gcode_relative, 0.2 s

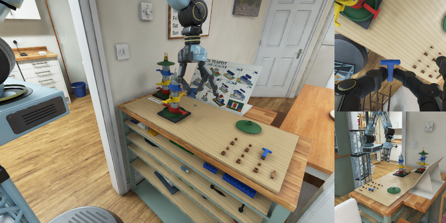R 517 -427 230, -10 -12 -99, 23 -97 9, 5, tips 0 -15 175, 30 95 176, 0 13 178, -30 94 176. Camera -103 -609 471, 79 38 -48, 44 -90 1

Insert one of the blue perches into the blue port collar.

G91 G1 X15.7 Y38.3 Z21.1 A0.0 B0.1 C7.2 S0.0
